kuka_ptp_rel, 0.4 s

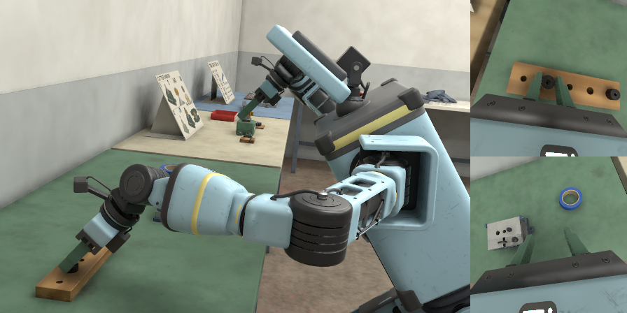R joints 154 56 -75 136 -89 98 79, 433 -217 243, 64 1 -77, 1 -100 -1, 60. L joints 120 71 -84 93 -109 55 28, 651 474 41, 64 1 -77, 1 -100 0, 27. Torso joints 287. Base. Camera 264 1355 473, 11 -97 -22, -99 -14 9

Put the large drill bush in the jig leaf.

R: PTP_REL {A1 0.01, A2 0.06, A3 0.03, A4 0.04, A5 0.03, A6 -0.01, A7 -0.01}
L: PTP_REL {A1 1.75, A2 -0.12, A3 1.43, A4 0.04, A5 1.16, A6 2.96, A7 -0.85}
L: GRIP(0.0)
